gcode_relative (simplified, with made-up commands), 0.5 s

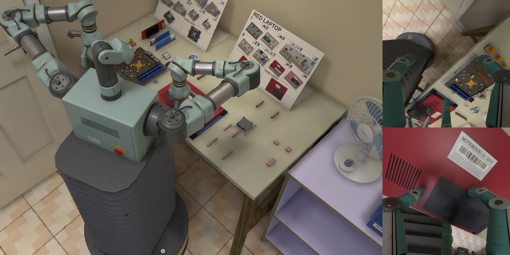R 355 -89 843, 1 -1 -100, -34 -94 0, 96, tips 0 -56 147, 48 28 147, -49 28 147. L 345 317 989, 0 0 -100, 61 79 0, 134, tips 0 75 146, 65 -37 147, -65 -37 146. Base. Camera -653 -589 2136, 56 25 -79, 42 -91 1

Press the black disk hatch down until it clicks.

T1 G91 G1 X0.1 Y-1.0 Z4.7 A0.0 B0.0 C0.0 S96.3
T2 G91 G1 X0.0 Y0.0 Z0.0 A0.0 B0.0 C0.0 S134.2
